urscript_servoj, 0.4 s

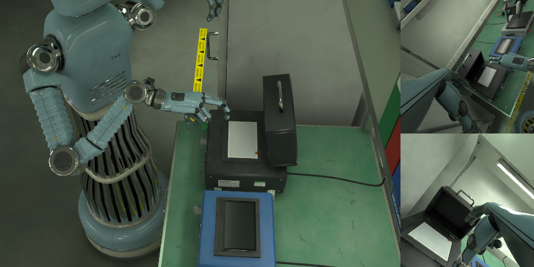R joints 51 27 -44 128 22 -69 39, 469 135 1066, 25 24 -94, 66 66 35, 107, tips 16 27 126, 25 151 128, 7 151 127, -9 63 72, -20 61 62. L joints 26 126 35 112 130 -108 63, 269 258 1332, -40 -15 -91, -85 -31 42, 108, tips 16 -23 126, 25 -155 127, 6 -155 127, -11 -156 122, -28 -156 103. Torso joints 412. Camera 1215 -524 2115, -51 43 -75, 66 75 -2
servoj([0.8858, 0.4720, -0.7662, 2.2306, 0.3775, -1.2099, 0.6837]) # right
rq_move(2) # right
set_thumb([0.016, 0.027, 0.126]) # right
set_index([0.025, 0.151, 0.128]) # right
set_middle([0.007, 0.151, 0.127]) # right
set_ring([-0.009, 0.063, 0.072]) # right
set_little([-0.020, 0.061, 0.062]) # right
servoj([0.4556, 2.2068, 0.6028, 1.9464, 2.2634, -1.8767, 1.0910]) # left
rq_move(0) # left
set_thumb([0.016, -0.023, 0.126]) # left
set_index([0.025, -0.155, 0.127]) # left
set_middle([0.006, -0.155, 0.127]) # left
set_ring([-0.011, -0.156, 0.122]) # left
set_little([-0.028, -0.156, 0.103]) # left
set_torso([0.412])

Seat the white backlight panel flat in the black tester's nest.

halt
